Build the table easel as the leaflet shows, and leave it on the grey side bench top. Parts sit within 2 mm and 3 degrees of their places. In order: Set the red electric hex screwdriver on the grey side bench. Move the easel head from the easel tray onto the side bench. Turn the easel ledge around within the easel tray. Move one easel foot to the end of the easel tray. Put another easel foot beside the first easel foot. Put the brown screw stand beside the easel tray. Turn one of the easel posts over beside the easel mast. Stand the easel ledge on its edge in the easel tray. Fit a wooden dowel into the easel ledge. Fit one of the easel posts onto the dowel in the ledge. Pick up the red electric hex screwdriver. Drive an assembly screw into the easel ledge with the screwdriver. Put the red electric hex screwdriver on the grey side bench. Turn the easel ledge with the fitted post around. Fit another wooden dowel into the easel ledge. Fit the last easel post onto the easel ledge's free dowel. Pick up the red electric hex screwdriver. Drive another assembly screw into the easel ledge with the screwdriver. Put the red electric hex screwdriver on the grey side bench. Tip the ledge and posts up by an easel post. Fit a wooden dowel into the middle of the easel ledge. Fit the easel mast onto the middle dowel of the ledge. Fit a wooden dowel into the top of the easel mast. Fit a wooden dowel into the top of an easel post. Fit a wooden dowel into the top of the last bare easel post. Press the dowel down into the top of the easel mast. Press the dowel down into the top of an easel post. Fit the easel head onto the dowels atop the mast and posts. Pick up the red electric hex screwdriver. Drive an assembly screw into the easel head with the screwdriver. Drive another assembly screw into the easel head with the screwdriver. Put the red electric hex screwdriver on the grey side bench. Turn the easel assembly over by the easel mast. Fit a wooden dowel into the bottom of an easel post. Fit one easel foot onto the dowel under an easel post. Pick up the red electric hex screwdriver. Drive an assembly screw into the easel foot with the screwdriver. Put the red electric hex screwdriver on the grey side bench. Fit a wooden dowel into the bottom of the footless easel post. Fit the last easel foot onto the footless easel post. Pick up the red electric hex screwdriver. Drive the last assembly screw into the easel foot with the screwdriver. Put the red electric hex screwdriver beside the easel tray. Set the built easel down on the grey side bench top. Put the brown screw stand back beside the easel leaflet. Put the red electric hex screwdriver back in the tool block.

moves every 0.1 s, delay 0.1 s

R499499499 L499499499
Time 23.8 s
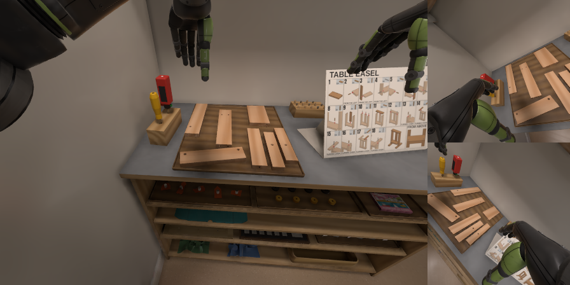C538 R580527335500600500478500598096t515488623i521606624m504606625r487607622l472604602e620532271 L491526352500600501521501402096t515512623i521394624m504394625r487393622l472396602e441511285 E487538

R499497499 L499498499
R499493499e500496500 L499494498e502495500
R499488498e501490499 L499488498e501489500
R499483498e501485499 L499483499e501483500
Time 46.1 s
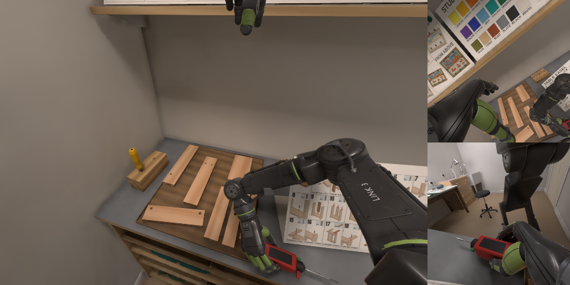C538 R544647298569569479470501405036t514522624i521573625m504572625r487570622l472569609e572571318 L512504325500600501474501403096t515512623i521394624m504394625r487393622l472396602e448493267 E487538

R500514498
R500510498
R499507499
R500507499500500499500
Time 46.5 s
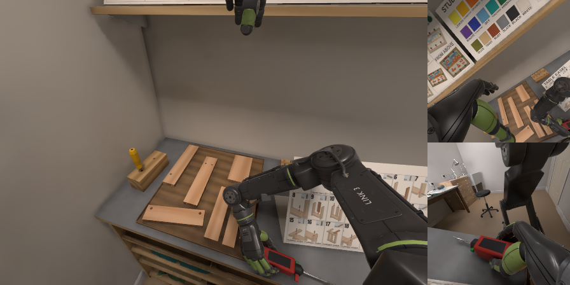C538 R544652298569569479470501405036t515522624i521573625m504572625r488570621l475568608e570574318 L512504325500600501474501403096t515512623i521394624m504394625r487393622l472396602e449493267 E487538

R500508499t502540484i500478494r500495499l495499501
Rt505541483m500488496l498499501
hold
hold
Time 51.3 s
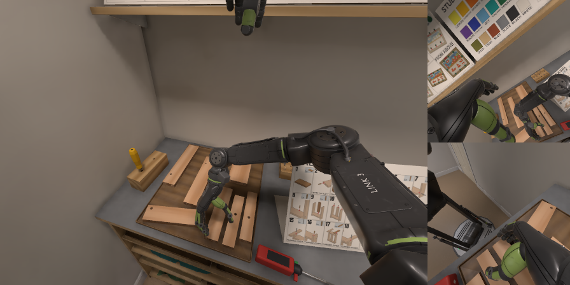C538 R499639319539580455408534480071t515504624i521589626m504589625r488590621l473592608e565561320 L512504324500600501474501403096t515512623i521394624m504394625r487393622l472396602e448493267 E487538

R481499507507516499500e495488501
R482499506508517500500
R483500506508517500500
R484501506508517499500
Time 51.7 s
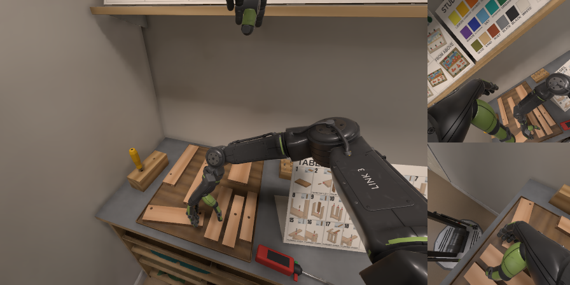C538 R491640322529585456407536508071t515504624i521589626m504589625r488590621l473592608e563556321 L512504324500600501474501403096t515512623i521394624m504394625r487393622l472396602e448494267 E487538

R485500505508516499500
R486500504508516499500
R487501503507517499500
R488502503507517500500e492492500
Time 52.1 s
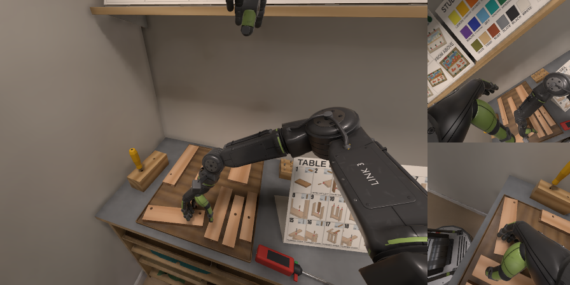C538 R484641325520589460413535535071t515504624i521589626m504589625r488590621l473592608e559549321 L512504324500600501474500403096t515512623i521394624m504394625r487393622l472396602e448493267 E487538

R488502503508517500500e496498500
R489502503508517499500e493503501
R488501502507517499500e494505501
R488503502507517499500e493507501
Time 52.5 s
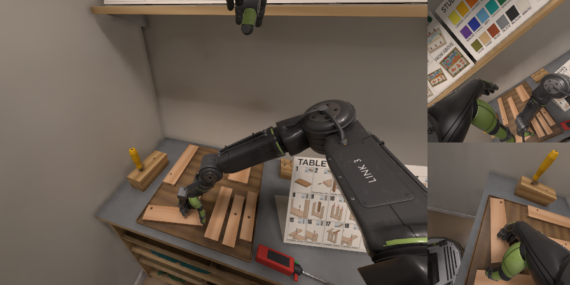C538 R479642327512593466426531559071t515504624i521589626m504589625r488590621l473592608e556550321 L513504324500600501474501404096t515512623i521394624m504394625r487393622l472396602e449494267 E487538

R488503503508517499500
R488502503508517499500
R488502502508517499500
R489503502508517499500
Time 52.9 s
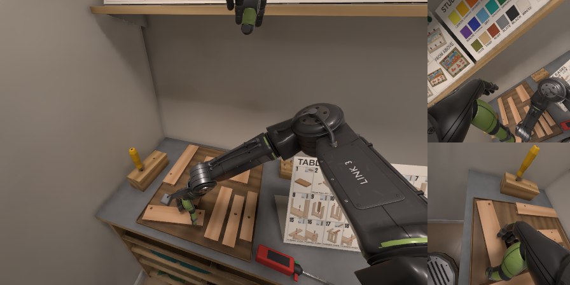C538 R474643329505597475444524579071t515504624i521589626m504589625r488590621l473592608e550551322 L513503324500600501474500404096t515512623i521394624m504394625r487393622l472396602e449493267 E487538

R489503502507517499500e483515500
R488503502507517499500e487525500 Le502502500
R489503502508517498500e487527499
R489503502508517498500e480520497 Le498498502
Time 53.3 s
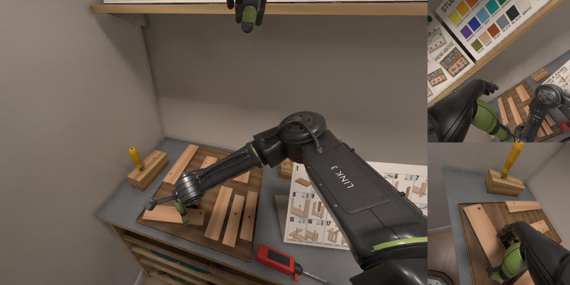C538 R469644331502599485467515593071t515504624i521589626m504589625r488590621l473592608e544559322 L512503325500600501474501403096t515512623i521394624m504394625r487393622l472396602e450493267 E487538

R488503502508517499500
R488503503508517499500
R488504502507517499500
R489502502507515499500
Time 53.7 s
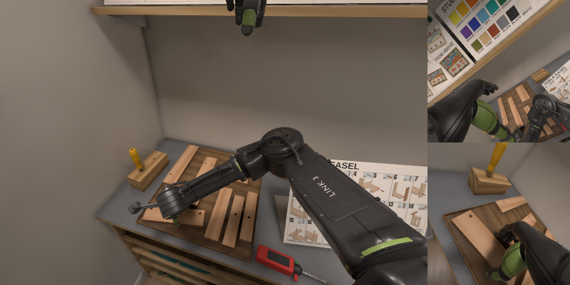C538 R464647333501600496493504600071t515504624i521589626m504589625r488590621l473592608e533566319 L512504325500600501474501403096t515512623i521394624m504394625r487393622l472396602e449494267 E487538

R491501501506512499500
R494501500505509499500e486512494
R496501500503506500500e494512496
R498501500501503500500e498508498
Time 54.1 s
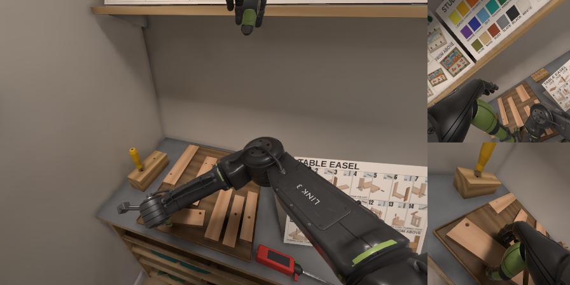C538 R461648334503600504510496599071t515504624i521589626m504589625r488590621l473592608e527571317 L512504324500600501474501403096t515512623i521394624m504394625r487393622l472396602e449493267 E487538

Re499504499
hold
hold
hold
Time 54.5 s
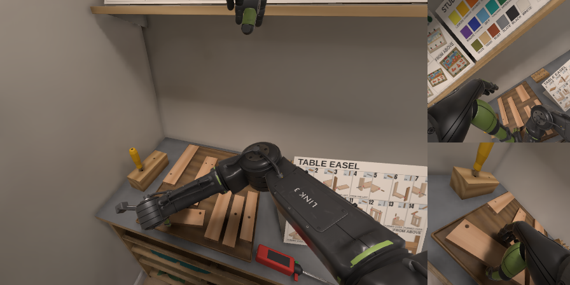C538 R460648335503600504511495599071t515504624i521589626m504589625r488590621l473592608e527571317 L513504324500600501474501403096t515512623i521394624m504394625r487393622l472396602e449493267 E487538

hold
hold
R501499499
R501499500
R501499500
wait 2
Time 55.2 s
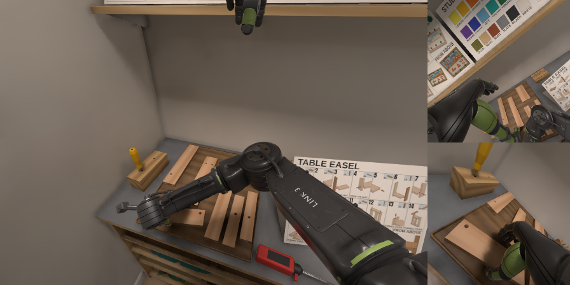C538 R461648335502600504511496599071t515504624i521589626m504589625r488590621l473592608e527571317 L512504325500600501474501403096t515512623i521394624m504394625r487393622l472396602e449493267 E487538

R500500499
R498505499499500501500e501511498
R497510500498500502500e504518497
R498512500e503516497
R500511500
